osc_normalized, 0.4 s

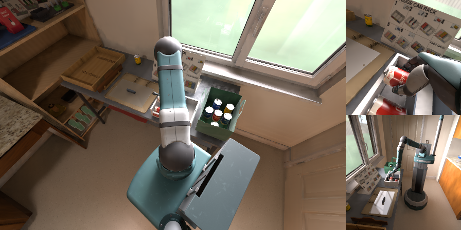R 444 -364 896, 36 15 -92, 24 -97 -6, 47, tips 15 14 124, 21 76 125, 4 76 126. Base. Head -52 58. Camera -18 119 1742, 32 -42 -85, -79 -61 0

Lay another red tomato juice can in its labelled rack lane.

[-0.013, 0.001, -0.203, -0.134, -0.121, 0.005, 0.33, -0.004, -0.044, 0.013, -0.001, 0.030, 0.009, 0.000, 0.023, 0.008, 0.000, 0.000, 0.000, 0.000, 0.000]
